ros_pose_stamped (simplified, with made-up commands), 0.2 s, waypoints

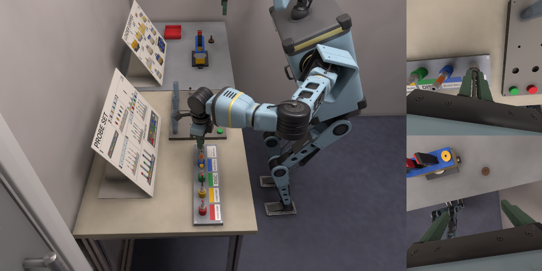R 380 -441 218, 0 0 -100, 0 -100 0, 110. L 513 388 51, 1 -1 -100, -30 -95 0, 11. Base. Camera 516 1237 935, -1 -71 -70, -100 2 0
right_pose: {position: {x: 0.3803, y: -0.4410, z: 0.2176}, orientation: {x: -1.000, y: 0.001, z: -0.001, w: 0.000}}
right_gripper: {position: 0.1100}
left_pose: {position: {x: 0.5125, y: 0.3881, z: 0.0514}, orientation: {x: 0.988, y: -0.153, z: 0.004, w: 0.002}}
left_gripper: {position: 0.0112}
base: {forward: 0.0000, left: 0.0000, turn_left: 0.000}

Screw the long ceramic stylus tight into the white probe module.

right_pose: {position: {x: 0.3803, y: -0.4406, z: 0.2176}, orientation: {x: -1.000, y: 0.000, z: -0.001, w: 0.000}}
left_pose: {position: {x: 0.5115, y: 0.3889, z: 0.0494}, orientation: {x: 0.988, y: -0.153, z: 0.004, w: -0.002}}
left_gripper: {position: 0.0252}
base: {forward: 0.0000, left: 0.0001, turn_left: 0.000}
